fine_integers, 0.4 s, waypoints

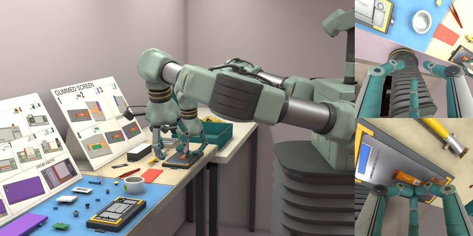R 488 -269 13, -4 -16 -99, -26 -95 17, 6, tips 0 -10 130, 10 6 132, -10 6 132. L 536 86 138, -7 -25 -97, 64 -76 14, 46, tips 0 31 147, 27 -15 147, -27 -15 146. Camera 416 1206 458, 8 -98 -20, -100 -8 -1
48799,-26857,1299,29462,-3929,-310,612,0,-963,13017,1044,555,13221,-1033,555,13220,53578,8629,13791,27533,9834,-2271,4565,0,3081,14691,2668,-1550,14666,-2684,-1514,14634

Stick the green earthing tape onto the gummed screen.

48713,-27169,991,29406,-4101,-313,1939,0,-1872,13331,1563,903,13238,-1552,866,13209,53566,8656,13825,27560,9648,-2294,4625,0,3046,14637,2703,-1547,14645,-2680,-1501,14640
